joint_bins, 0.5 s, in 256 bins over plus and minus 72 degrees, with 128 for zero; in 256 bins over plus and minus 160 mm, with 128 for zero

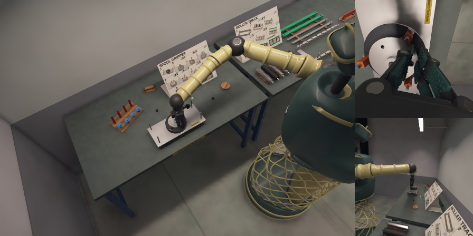R joints 98 1 71 75 -77 -74 -153, 775 226 961, 1 0 -100, -70 72 0, 14. Torso joints 703. Base. Camera 266 916 2289, 34 -44 -83, -88 -47 -11

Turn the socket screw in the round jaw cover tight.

136 124 117 127 140 136 168 0 127 128 128 128
